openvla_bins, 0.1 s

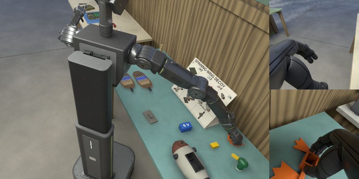R 616 316 1301, 10 61 78, 67 54 -51, 23, tips 12 20 104, 19 55 105, 5 55 105, -8 34 53, -17 33 48. L -465 -582 1770, 15 26 95, 92 31 -23, 50, tips 12 -7 104, 20 -70 105, 6 -70 105, -8 -34 55, -18 -33 50. Base. Camera 1888, 8 -74 -67

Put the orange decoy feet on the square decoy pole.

129 122 122 128 127 127 24 128 128 128 128 128 128 128 128 128 128 128 128 128 128 128 128 128 128 128 128 128 158 128 128 128 128 128 128 128 128 128 128 128 128 128 128 128 128 128 128
